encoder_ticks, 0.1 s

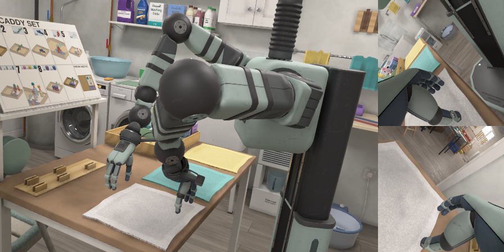R joints 121 -10 12 107 -23 10 -50, 448 10 63, 0 -1 -100, 44 90 -1, 56, tips 13 5 105, 19 74 105, 5 74 105, -8 34 55. L joints 101 46 50 133 31 -8 -127, 260 100 61, 0 0 -100, 44 90 0, 55, tips 12 -5 105, 17 -73 106, 3 -73 105, -10 -75 102. Torso joints 754. Base. Camera 309 889 480, -4 -97 -25, -99 1 12
3424,1938,2184,3265,1792,2167,1476,56,13,5,105,19,74,105,5,74,105,-8,34,55,3199,2572,2620,3565,2402,1962,598,55,12,-5,105,17,-73,106,3,-73,105,-10,-75,102,754,0,0,2048

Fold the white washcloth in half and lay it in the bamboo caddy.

3418,1938,2183,3261,1792,2168,1475,56,13,5,105,20,74,105,5,75,105,-8,34,55,3196,2569,2620,3561,2401,1962,596,55,13,-5,105,17,-74,106,3,-73,105,-10,-75,102,754,0,0,2048
